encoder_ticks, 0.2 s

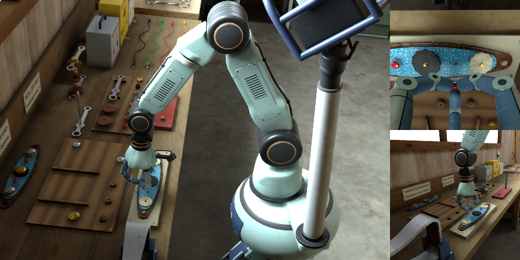R joints 6 16 127 1 30 -58, 359 -43 55, 0 0 -100, 64 77 -1, 8, tips 0 -12 132, 10 6 132, -10 6 132. Torso joints 273. Base. Camera 379 1095 1090, -12 -80 -59, -99 9 8
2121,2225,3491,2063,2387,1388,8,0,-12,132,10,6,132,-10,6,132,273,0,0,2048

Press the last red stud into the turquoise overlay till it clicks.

2123,2225,3491,2066,2389,1385,0,0,-8,130,5,3,128,-5,3,128,273,0,0,2048
